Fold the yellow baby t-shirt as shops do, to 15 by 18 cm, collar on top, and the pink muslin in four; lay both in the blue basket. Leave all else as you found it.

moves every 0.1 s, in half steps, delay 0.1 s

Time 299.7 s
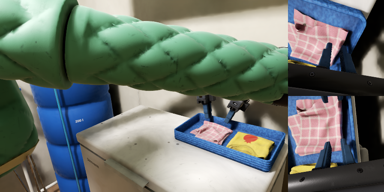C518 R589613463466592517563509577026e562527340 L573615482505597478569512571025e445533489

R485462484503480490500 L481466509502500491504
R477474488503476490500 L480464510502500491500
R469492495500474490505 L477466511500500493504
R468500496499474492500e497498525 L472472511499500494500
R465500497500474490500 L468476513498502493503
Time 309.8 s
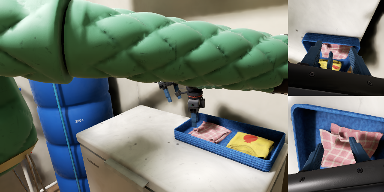C518 R552612464500600500540500591057e562522342 L534594500524591465581501559060e394532526

R505484504500514500500
R503490502500508500500
R500494500500504500500
hold
R497496500
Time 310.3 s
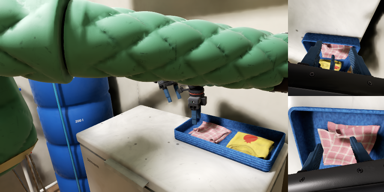C518 R553610465500600500549500587060e562521342 L534594500524591466581501559060e394532526

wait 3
R496500499
R494504501500502500500
R493510500500504500500
R490516500500504500503
R488522499500506500500
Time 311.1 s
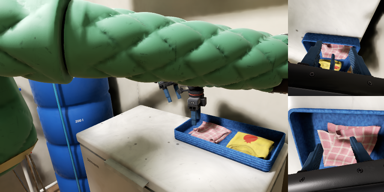C518 R553611465500600500550500586060e562522342 L534594500524591466581501559060e394532526

R488524499501506498500
R490522500501504498500
R492522501498504499500
R493526500
R496526499
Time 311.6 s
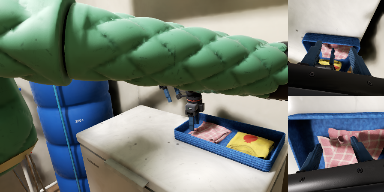C518 R551618465500600500554500584063e561526344 L534594500524591466581501559060e394532526

R498522499
R497518500
R496512499
R496506499
R498502499
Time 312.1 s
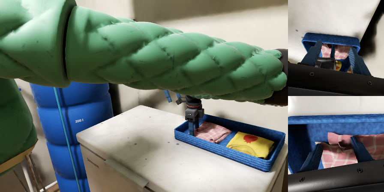C518 R550625465500600500555500584063e560529345 L534594500524591466581501559060e394532526

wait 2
R497496500
hold
R497498500
R497500500
R497502500
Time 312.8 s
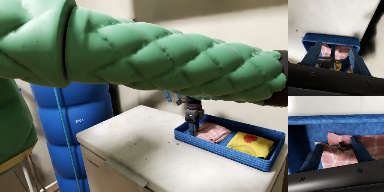C518 R551626465500600500555500584063e560530345 L534594500524591466581501559060e394532526

R497502500
R497502498
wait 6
R497502498500500500496
R495502496
R495502496500500500492
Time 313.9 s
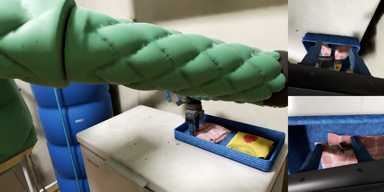C518 R551626465500600500554500584063e560530345 L534594500524591466581501559060e394532526

R494502495
R495502494500500500496
R495502494
R494502495500500500497
R494502495
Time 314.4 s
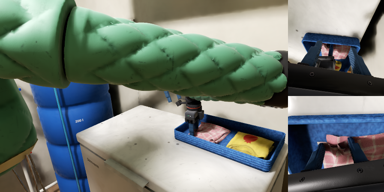C518 R550626464500600500554500584051e560530344 L534594500524591466581501559060e394532526

R495502494500500500496
R495502494
R494502495500500500496
R494502495
R495502494500500500496
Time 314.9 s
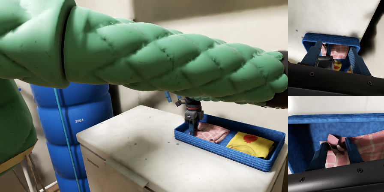C518 R549626463500600500554500584040e560530343 L534594500524591466581501559060e394532526

R493502492
hold
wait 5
R497498498
R497492498
R497482498
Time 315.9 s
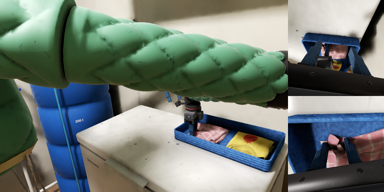C518 R549626462500600500554500584036e560530342 L534594500524591466581501559060e394532526

R498474499500502500504
R498468499
R498466499500500500523
R502466501500500500500
R508468503500502500520
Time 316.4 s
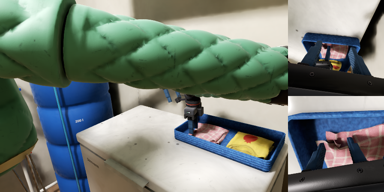C518 R549620462500600500555500584059e561527341 L534594500524591466581501559060e394532526

R510468503
R510470503500502500515
R509470502
R509472502500502500506
R507480500
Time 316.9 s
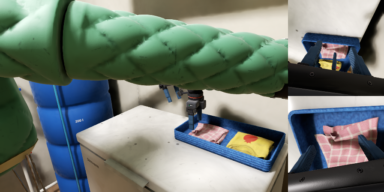C518 R552612463500600500556500583094e562524340 L534594500524591465581501559060e394532526

R503488500
hold
R497494500
hold
hold
R496498499
